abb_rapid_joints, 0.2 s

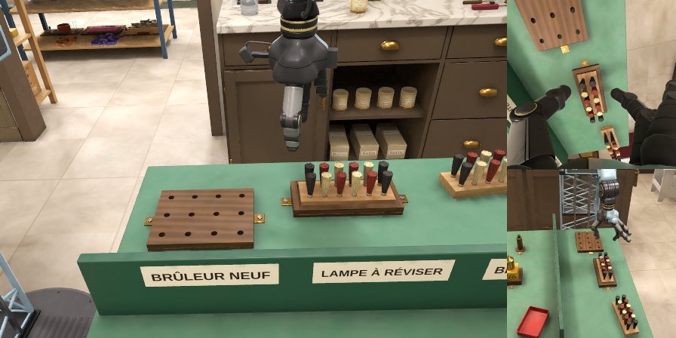R joints -2 45 7 95 -6 39 -67, 776 96 180, 2 3 -100, 21 98 3, 72, tips 0 -49 176, 30 124 157, 0 46 178, -30 121 160. Torso joints 671. Base. Camera 746 -587 574, -7 81 -59, 100 6 -4
MoveAbsJ [-1.9,45.5,7.3,94.5,-5.7,38.9,-66.7], vmax, fine, tool0;
g_MoveTo 72.3;
Set_thumb [0.0,-49.5,175.8];
Set_index [30.3,124.3,157.3];
Set_middle [0.0,46.1,178.0];
Set_ring [-30.3,121.5,159.9];
Set_torso [670.5];
Set_base [0.0,0.0,0.0];

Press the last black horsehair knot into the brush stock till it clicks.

MoveAbsJ [0.0,43.3,9.3,97.3,-8.8,39.8,-74.0], vmax, fine, tool0;
g_MoveTo 72.7;
Set_thumb [0.0,-48.9,175.7];
Set_index [30.3,123.9,157.7];
Set_middle [0.0,46.6,178.0];
Set_ring [-30.3,125.2,156.3];
